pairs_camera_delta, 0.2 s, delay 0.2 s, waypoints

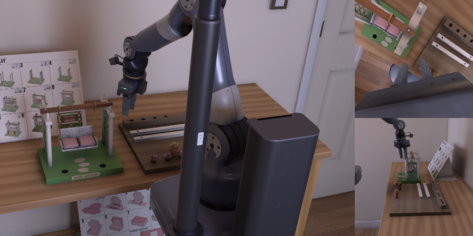R -157 -30 1689, -18 81 56, 36 -48 80, 32. Base. Camera 1021, 8 -87 -49

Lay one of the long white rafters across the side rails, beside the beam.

position x=+62 y=+7 z=+76 rotation rx=+0.1 ry=-11.3 rz=-9.9 | base forward=+0 left=+0 turn_left=+0.0
